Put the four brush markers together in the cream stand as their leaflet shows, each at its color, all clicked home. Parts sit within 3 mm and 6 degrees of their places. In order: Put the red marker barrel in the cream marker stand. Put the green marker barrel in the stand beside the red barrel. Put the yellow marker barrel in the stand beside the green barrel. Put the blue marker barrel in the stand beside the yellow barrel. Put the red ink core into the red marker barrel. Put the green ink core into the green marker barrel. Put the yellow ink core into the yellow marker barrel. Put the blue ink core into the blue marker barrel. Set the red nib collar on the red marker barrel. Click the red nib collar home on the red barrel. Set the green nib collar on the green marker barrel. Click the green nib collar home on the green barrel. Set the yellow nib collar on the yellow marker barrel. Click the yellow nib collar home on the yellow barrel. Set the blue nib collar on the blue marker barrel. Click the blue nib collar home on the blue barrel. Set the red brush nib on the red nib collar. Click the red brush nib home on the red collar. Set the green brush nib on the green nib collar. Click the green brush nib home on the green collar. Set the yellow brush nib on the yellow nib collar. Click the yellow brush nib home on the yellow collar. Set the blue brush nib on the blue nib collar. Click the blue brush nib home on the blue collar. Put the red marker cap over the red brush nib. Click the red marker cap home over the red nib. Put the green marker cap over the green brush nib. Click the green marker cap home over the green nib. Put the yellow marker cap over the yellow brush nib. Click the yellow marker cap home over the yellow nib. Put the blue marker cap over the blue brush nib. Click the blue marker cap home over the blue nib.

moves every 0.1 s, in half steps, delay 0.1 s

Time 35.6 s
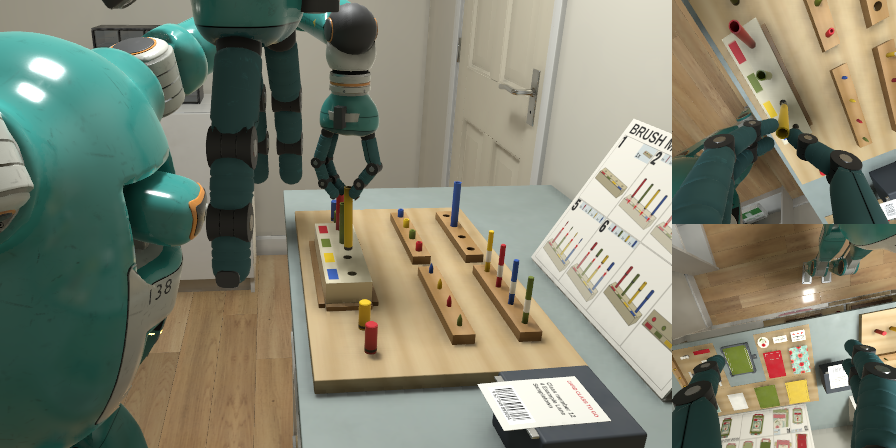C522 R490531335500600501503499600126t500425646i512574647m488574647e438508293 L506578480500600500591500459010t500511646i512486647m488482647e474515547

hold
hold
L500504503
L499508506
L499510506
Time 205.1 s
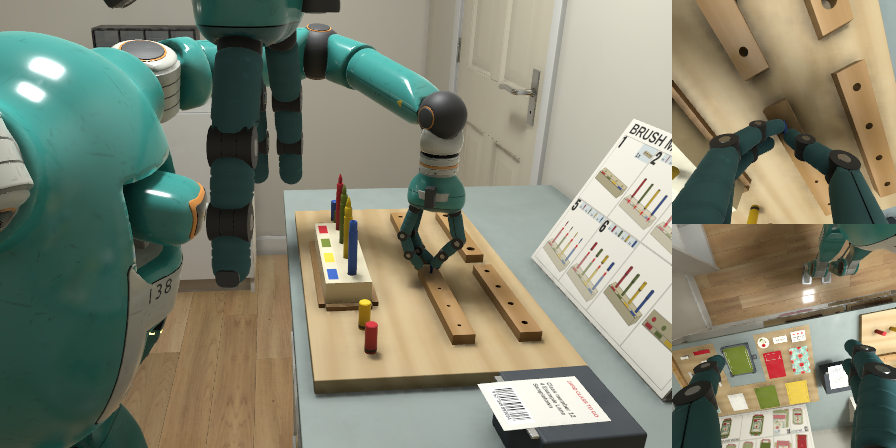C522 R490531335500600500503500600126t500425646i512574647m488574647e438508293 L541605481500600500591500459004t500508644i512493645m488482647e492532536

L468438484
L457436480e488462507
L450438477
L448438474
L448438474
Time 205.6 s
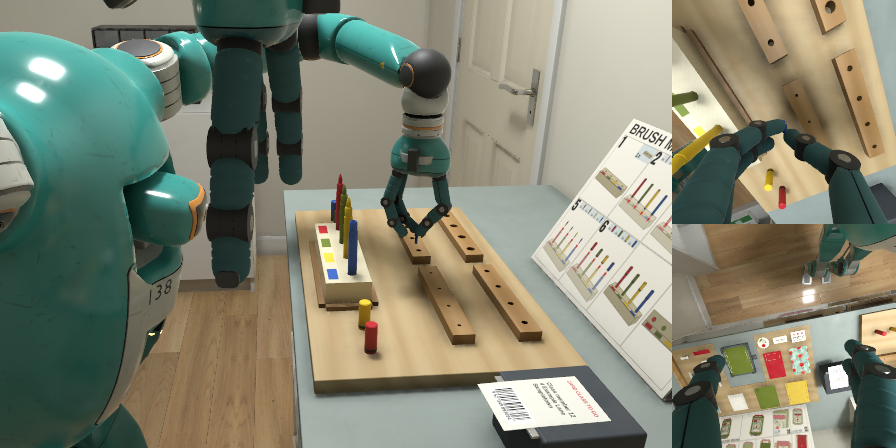C522 R490531335500600500503500600126t500425646i512574647m488574647e438508293 L530589476501600500591500459004t500508644i512493645m488482647e488523538

L445442474
L442446473
L441448472
L441452472
L448468474
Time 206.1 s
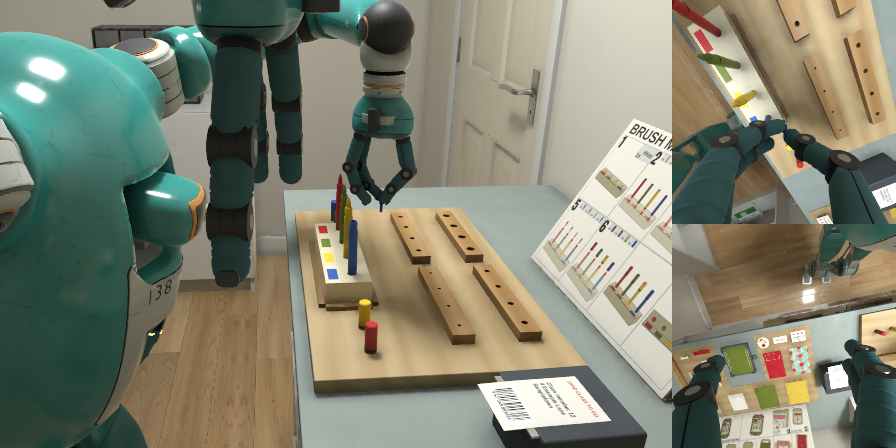C522 R490531335500600500503500600126t500425646i512574647m488574647e438508293 L515574469501600500591499459004t500508644i512493645m488482647e486516537

L459488478
L476508488e502496496
L492520496e502502499
L500520500e502504499
L501514502
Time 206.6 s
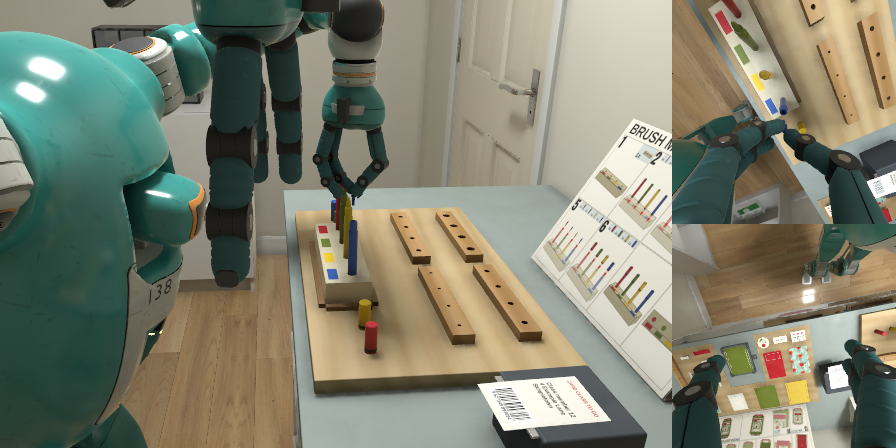C522 R490531335500600501503499600126t500425646i512574647m488574647e438508293 L508573465500600500591500459004t500508644i512493645m488482647e487515537

L500506500
L500504500
hold
hold
hold
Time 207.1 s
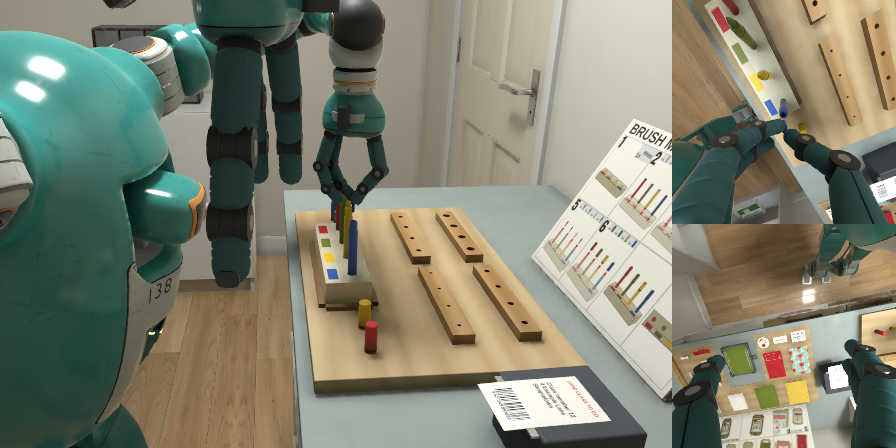C522 R490531335500600500503500600126t500425646i512574647m488574647e438508293 L508575465500600500591500459004t500508644i512493645m488482647e487515537

L501504502
L502508503
L501508504
L501508504
L501510502
L500512500
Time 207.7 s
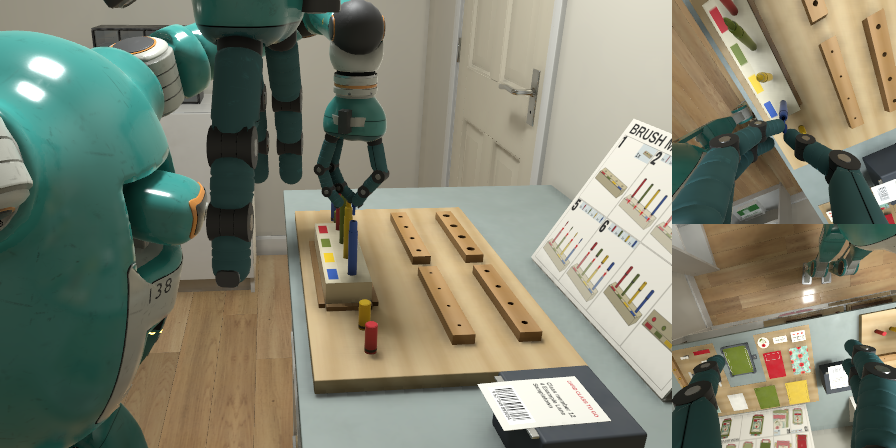C522 R490531335500600500503500600126t500425646i512574647m488574647e438508293 L508577466500600500591500459004t500508644i512493645m488482647e487516537

L500514500
L500514500
L500512500
L498510501
L498510501
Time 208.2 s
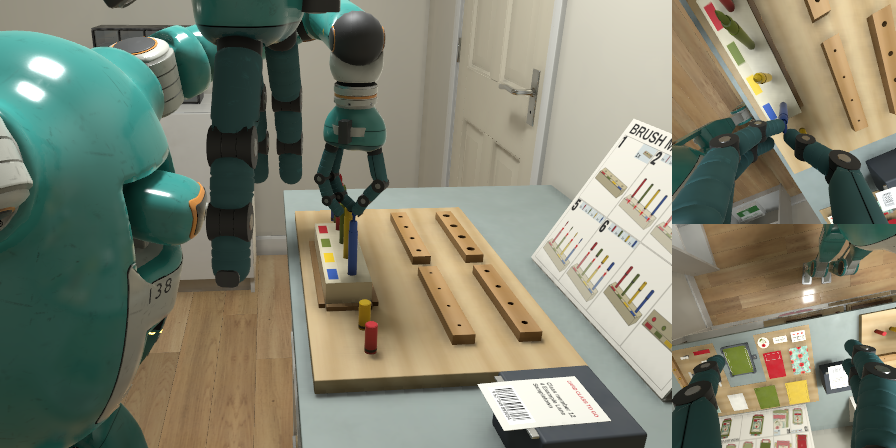C522 R490531335500600500503500600126t500425646i512574647m488574647e438508293 L508580466500600500591500459004t500508644i512493645m488482647e487518537

L500508503
hold
hold
hold
Lt500499500i500502500
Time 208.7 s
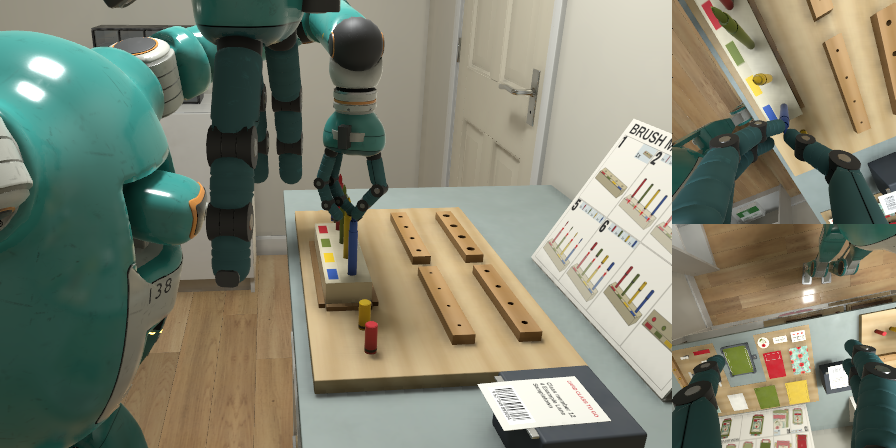C522 R490531335500600500503500600126t500425646i512574647m488574647e438508293 L508582467500600500591500459003t500508644i512493644m488482647e487518538

L500498500t500501500i500499500
Lt500502500i500498500m500498500
Lt500503500i500497500m500497500
L500498500t500504500i500496500m500495500
L500494500t500510500i500491501m500492500
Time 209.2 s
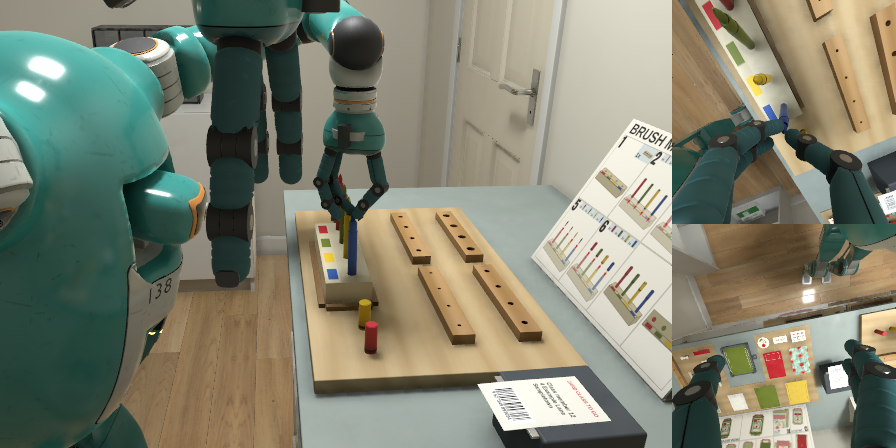C522 R490531335500600500503500600126t500425646i512574647m488574647e438508293 L508581467500600500591500459008t500510645i512491645m488480647e487518538

L500488500t500510501i500490501m500496500
L498482501t500508501m500501500
L494480505t500505501i500495501
L487482510i500497501
L481490514
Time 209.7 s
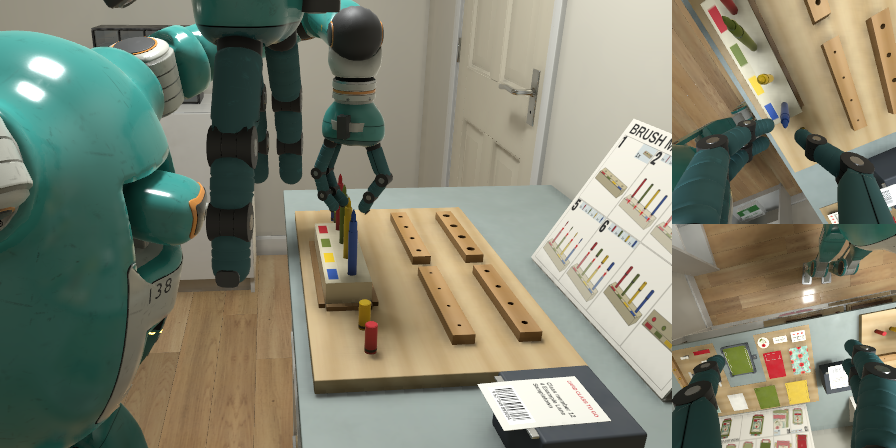C522 R490531335500600500503500600126t500425646i512574647m488574647e438508293 L507577467500600500591500459025t500521646i512481646m488478647e485516539

L478498517
L485504514
L494508505
L500510500
L502512499
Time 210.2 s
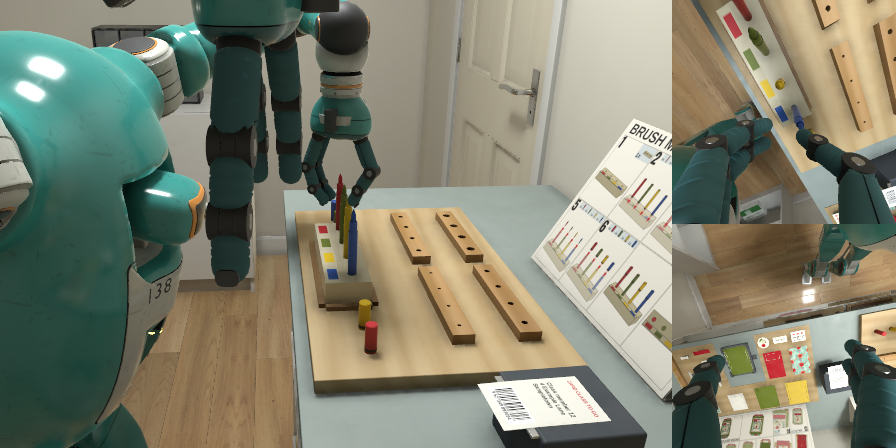C522 R489531335500600500503500600126t500425646i512574647m488574647e438508293 L503577470500600500591500459026t500522646i512480647m488479647e483516541

L502512499
L500512500
L501514502
L501514502
Lt500504501
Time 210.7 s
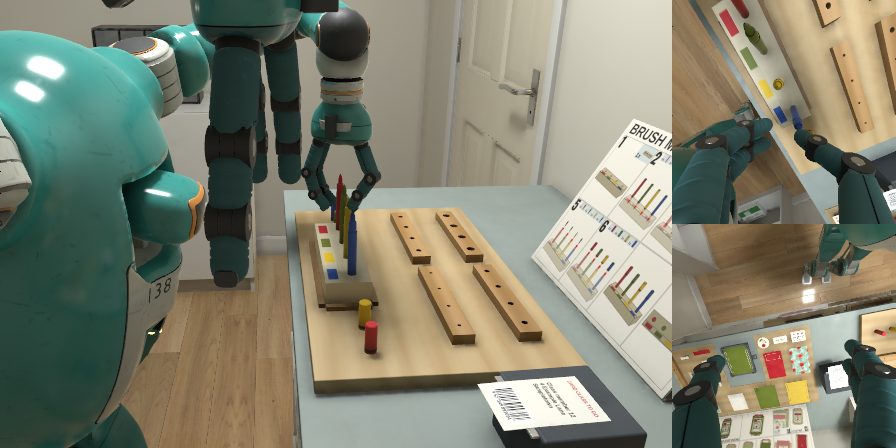C522 R489531335500600501503499600126t500425646i512574647m488574647e438507293 L504579470501600500591499459023t500519644i512480647m488479647e483517542

L498512501t500505502
L498508501t500507503
L498500501t500507503
L498492501t500507503
L500488500t500506502
